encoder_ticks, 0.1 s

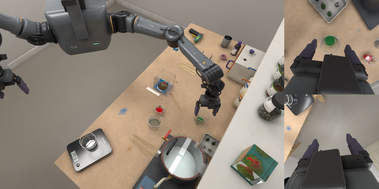R joints -18 144 36 105 -80 50 136, 430 -317 377, 0 0 -100, 0 -100 0, 94. L joints 103 48 -123 39 -66 29 73, 620 593 127, 25 -6 -97, -24 -97 0, 94. Torso joints 480. Base. Camera 998 121 1032, -54 14 -83, 24 97 1
1846,3682,2455,3240,1142,2613,3590,94,3220,2594,646,2492,1296,2374,2878,94,480,0,0,2048

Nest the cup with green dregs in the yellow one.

1846,3681,2455,3241,1141,2613,3590,94,3210,2606,654,2503,1304,2367,2879,94,480,0,0,2048
